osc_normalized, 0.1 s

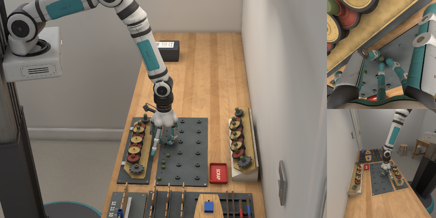R 535 -147 20, -1 0 -100, 97 -25 -1, 23, tips 0 -19 147, 111 -36 131, 12 16 147, -12 16 147, -112 -37 130. Base. Camera 293 -1779 1173, 12 84 -52, 99 -17 -4

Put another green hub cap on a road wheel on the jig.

[0.002, -0.004, -0.003, 0.000, 0.000, 0.000, 0.85, 0.000, 0.012, 0.000, 0.000, 0.000, 0.000, -0.006, -0.011, 0.000, 0.008, -0.009, 0.000, 0.000, 0.000, 0.000, 0.000, 0.000, 0.000]
